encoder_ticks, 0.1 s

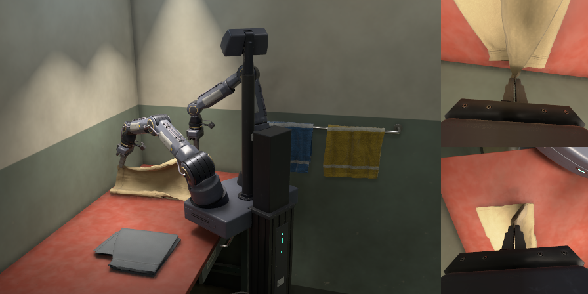R joints -40 25 -15 108 -14 57 5, 392 -72 1059, 0 0 -100, -50 87 0, 3. L joints -14 74 -23 35 -12 59 44, 746 159 956, 29 17 -94, -53 85 -1, 3. Torso joints 583. Base. Camera -1191 1257 1768, 69 -65 -32, -69 -72 -2
1591,2337,1880,3275,1888,2699,2105,3,1886,2891,1787,2444,1917,2723,2547,3,583,0,0,2048

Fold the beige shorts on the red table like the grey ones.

1590,2337,1880,3275,1887,2699,2106,1,1887,2890,1788,2444,1917,2721,2546,1,583,1,0,2048
